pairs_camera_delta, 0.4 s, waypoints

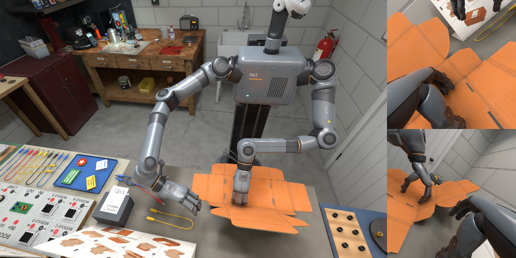R -20 297 743, 40 76 51, 82 -4 -58, 78, tips 17 0 124, 28 92 125, 6 96 124, -17 95 121. L 195 294 846, 4 73 68, 21 -67 71, 62, tips 17 -7 124, 27 -86 125, 6 -86 125, -16 -86 121. Base. Camera 831, -4 -71 -70

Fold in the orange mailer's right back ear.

R: position x=+2 y=+4 z=-4 rotation rx=-0.1 ry=-0.1 rz=-0.2 grip=-13 thumb thumb_x=-1 thumb_y=+6 thumb_z=+0 index index_x=+0 index_y=-6 index_z=+0 middle middle_x=+0 middle_y=-8 middle_z=+0 ring ring_x=+0 ring_y=-8 ring_z=+0 | L: position x=+34 y=-12 z=-6 rotation rx=-0.3 ry=+3.0 rz=+3.2 grip=-1 thumb thumb_x=+0 thumb_y=+0 thumb_z=+0 index index_x=+0 index_y=+1 index_z=+0 middle middle_x=+0 middle_y=+0 middle_z=+0 ring ring_x=+0 ring_y=+0 ring_z=+0 | base forward=+0 left=+0 turn_left=+0.0
